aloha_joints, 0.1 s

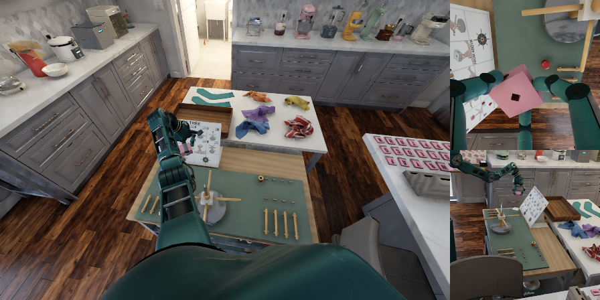R joints 12 53 53 -35 -87 -125, 634 -186 311, -5 0 -100, -30 95 1, 51, tips 0 -41 152, 18 11 152, -34 20 152. Torso joints 775. Base. Head -35 50. Camera 94 -44 935, 52 -37 -77, -57 -82 0
[0.214, 0.933, 0.917, -0.605, -1.511, -2.177, 0.35, 0.000, -0.041, 0.152, 0.018, 0.011, 0.152, -0.034, 0.020, 0.152, 0.775, 0.000, 0.000, 0.000, -0.612, 0.875]

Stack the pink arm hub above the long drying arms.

[0.228, 0.809, 1.236, -0.587, -1.664, -2.340, 0.24, 0.000, -0.032, 0.150, 0.013, 0.006, 0.150, -0.024, 0.010, 0.149, 0.775, 0.000, 0.000, -0.001, -0.611, 0.875]
